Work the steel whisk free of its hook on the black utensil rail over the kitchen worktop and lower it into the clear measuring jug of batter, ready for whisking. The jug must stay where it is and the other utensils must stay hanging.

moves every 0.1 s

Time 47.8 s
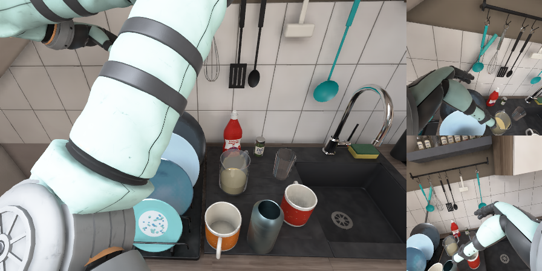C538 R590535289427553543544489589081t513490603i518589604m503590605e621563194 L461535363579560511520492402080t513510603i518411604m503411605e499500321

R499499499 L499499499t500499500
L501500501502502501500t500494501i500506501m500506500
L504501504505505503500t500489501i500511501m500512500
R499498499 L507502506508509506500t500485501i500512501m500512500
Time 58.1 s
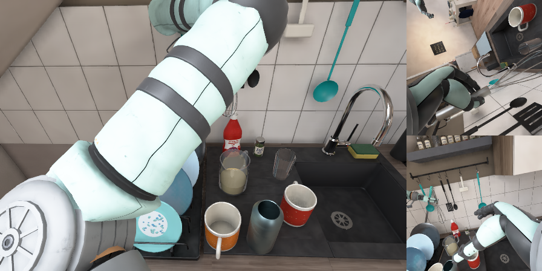C538 R589535289427553543544489589081t513490603i518589604m503590605e621563194 L522547399549553569419498558012t512473604i517448605m503448605e513511320

L517533468496517502500
L514531473496515501500
L509528479496512501500
L504522486497509501500
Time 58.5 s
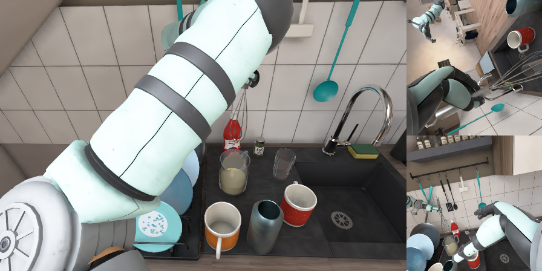C538 R589535289427553543544489589081t513490603i518589604m503590605e621563194 L529561387562557555433500574012t512473604i517448605m503448605e513511319

L501516491498506501500
L500508495499503501500
hold
L499499499
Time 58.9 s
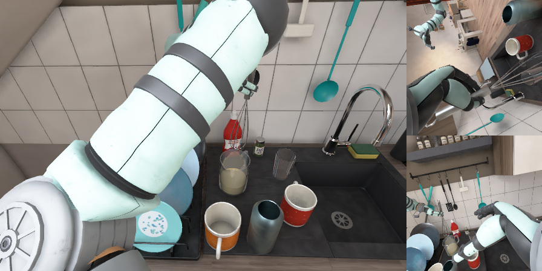C538 R589535289427553543544489589081t513490603i518589604m503590605e621563194 L529566384564558550438501578012t512473604i517448605m503448605e512511320

hold
hold
hold
hold
L499498500
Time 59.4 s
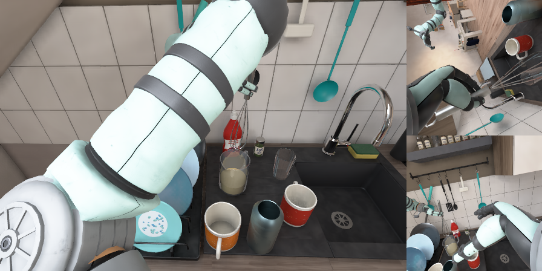C538 R589535289427553543544489589081t513490603i518589604m503590605e621563194 L529566385564558550438501578012t512473604i517448605m503448605e512512320

hold
hold
Lt501486496m501506497
hold
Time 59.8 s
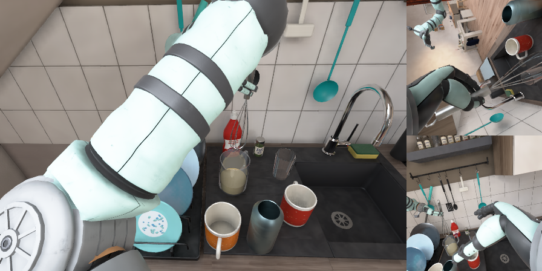C538 R589535289427553543544489589081t513490603i518589604m503590605e621563194 L529566385564558550438501578012t512473604i517448605m503448605e512512320

L499505499
L499516499499500500500
L499528500498500501500
L500537501498500502500
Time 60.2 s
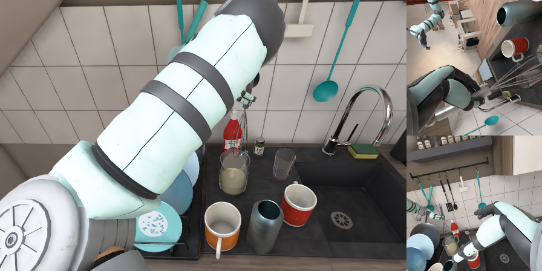C538 R589535289427553543544489589081t513490603i518589604m503590605e621563194 L529576385563560549438502578013t512473604i517448605m504448605e513516323

L501542501498500503500e512534509
L501543501497500504500e512538509
L502542502496500504500e511540507
L503542503496500505500e511546506
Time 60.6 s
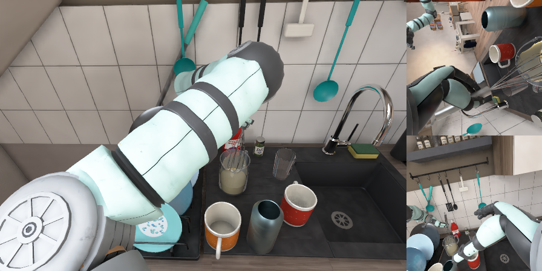C538 R589534289427553543544489589081t513490603i518589604m503590605e621563194 L530596386560566545438502578012t512473604i517448605m504448605e517531327

Re500500500 L504539503496500505500e509544504
L504531503496499505500
L505521505495499505500
L506511506495500505500
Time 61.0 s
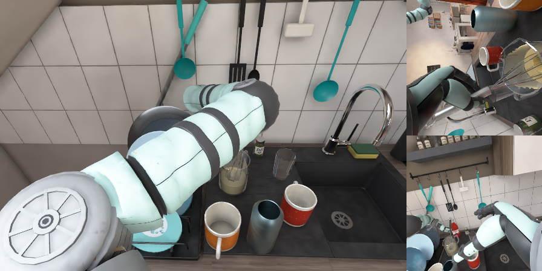C538 R589534289427553543544489589081t513490603i518589604m503590605e621563194 L532608388555573541437503578013t512473604i517448605m504448605e519547328

L506506505496500504500
L505503505497499504500
L504502503498499503500t501492498i500505499m500503499
L502500501499500501500t500499500i500501500m500501500
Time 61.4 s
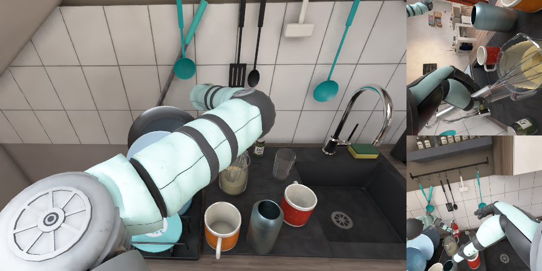C538 R589534289427553543544489589081t513490603i518589604m503590605e621563194 L535611390550579537437504578013t512474605i517448605m504448605e519551329

L500499500t500501500i500499500m500499500
Lt500501500i500498500m500498500
Lt500502500i500498500m500498500
Lt500502500i500497500m500497500
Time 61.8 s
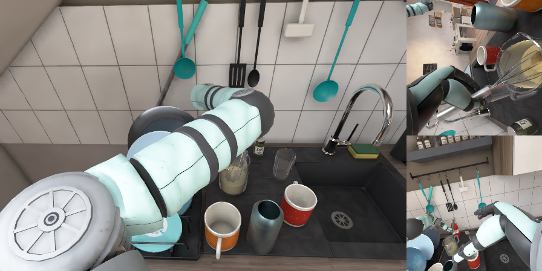C538 R589534289427553543544489589081t513490603i518589604m503590605e621563194 L535611391550579536437504578018t512476605i517446605m504446605e519552330

Lt500508500i500492500m500492500
Lt500513500i500486500m500487500
L498496498t500502500i500498500m500498500
L494490495t500503500i500497500m500496500
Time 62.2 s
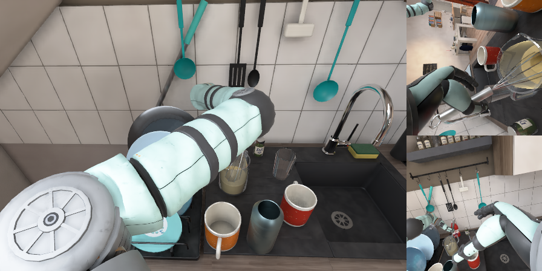C538 R589534289427553543544489589081t513490603i518589604m503590605e621563194 L535611390550579536437504578034t512484605i517437605m504437605e519551329

L490482492t501507500i500493500m500493500
L485475489t500514500i500486500m500486500
L481467486t500517500i500483500m500483500
L478460484t500518499i500486500m500483500
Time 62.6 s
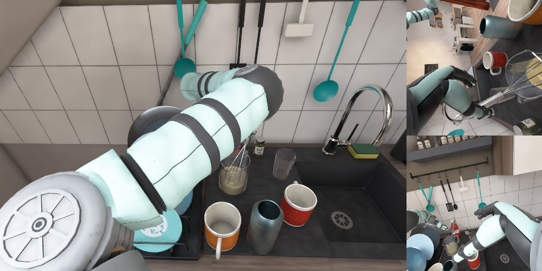C538 R589534289427553543544489589081t513490603i518589604m503590605e621563194 L528599385550578537437504577065t512499605i518421606m504421606e519540327

L479460484t500514498i500487499m500486500
L483467487
L487476491
L493488496
